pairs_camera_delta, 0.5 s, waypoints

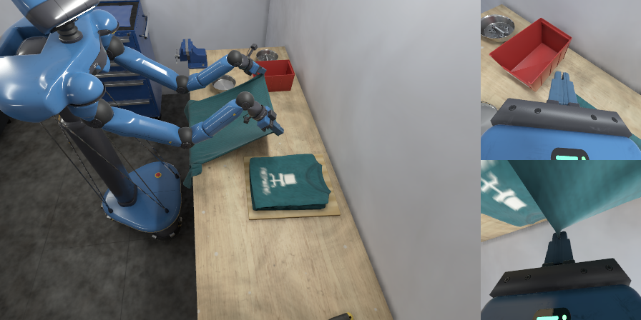R 177 -130 1208, 71 49 51, 14 -80 58, 2. L 122 -484 1461, 66 2 75, 56 66 -51, 2. Base. Camera 1991, 3 -58 -81

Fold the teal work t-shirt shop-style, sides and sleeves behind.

R: position x=+0 y=+0 z=+0 grip=+1 | L: position x=+0 y=+0 z=+0 rotation rx=+0.1 ry=+0.0 rz=-0.1 grip=-2 | base forward=+61 left=-1 turn_left=+0.1
